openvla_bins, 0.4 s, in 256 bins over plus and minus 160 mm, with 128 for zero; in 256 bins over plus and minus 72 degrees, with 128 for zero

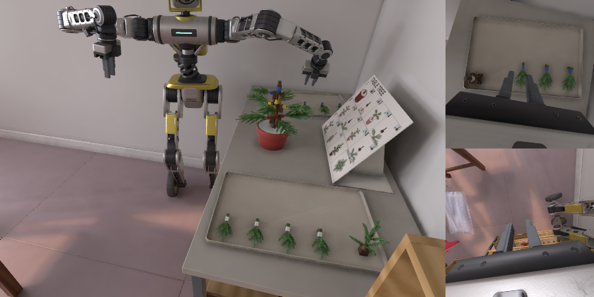R -446 -297 1010, -17 80 57, 17 -55 82, 25. L 432 -329 1270, 2 42 91, 98 19 -11, 25. Base. Camera 1376, 1 -83 -56

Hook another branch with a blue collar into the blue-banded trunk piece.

128 128 128 128 128 128 58 138 168 177 132 123 119 58 128 128 128
